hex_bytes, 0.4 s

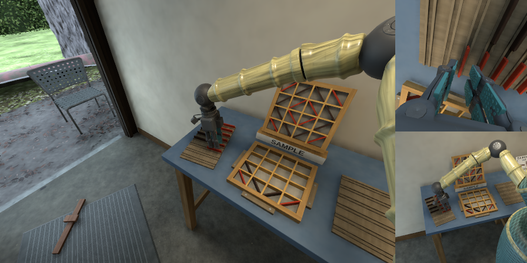R 57 541 571, 18 98 -9, 45 0 89, 26. Base. Camera 608, -3 64 77, 100 4 0

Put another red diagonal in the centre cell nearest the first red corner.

83D7FC914800800800C48800800800
